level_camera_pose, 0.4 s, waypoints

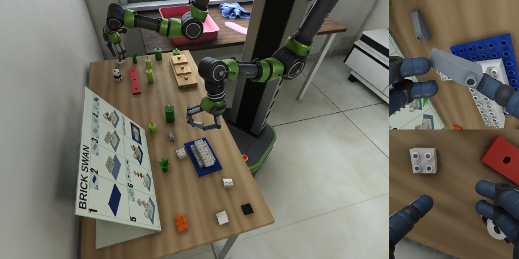R -395 632 1045, 0 100 0, 79 0 -61, 43, tips 0 -31 145, 12 30 147, -12 30 147. L 24 630 548, -47 87 -16, 88 45 -17, 36, tips 0 27 129, 12 -29 131, -12 -22 129. Base. Camera 1464, 2 76 65, 100 -2 0
R401658511500600500579500439043t500500500i500500500m500500500 L506657387453587484588545483036t500500500i500500500m500500500 B500500500

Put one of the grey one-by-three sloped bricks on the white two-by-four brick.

R401658511500600500579500439044 L505658364496600498567502426022t500498500i500507497m500499500
